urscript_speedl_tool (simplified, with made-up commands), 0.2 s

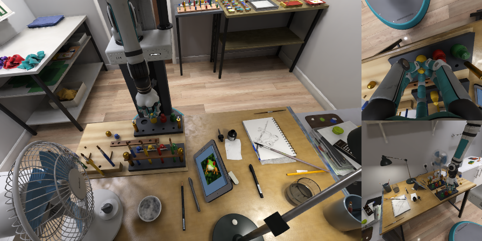R -183 590 552, 0 100 -2, 36 -2 -93, 10, tips 0 -14 146, 13 -4 146, 8 10 147, -8 10 147, -13 -4 146. Base. Camera 668, -5 76 65, 100 7 0

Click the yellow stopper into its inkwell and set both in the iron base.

speedl(in_tool([-0.001, 0.001, 0.021, 0.00, 0.00, 0.00]), a=5)
rq_move(237)
set_thumb([0.000, 0.000, 0.000])
set_index([0.000, 0.000, 0.000])
set_middle([0.000, 0.000, 0.000])
set_ring([0.000, 0.000, 0.000])
set_little([0.000, 0.000, 0.000])
set_base([0.000, 0.000, 0.00])
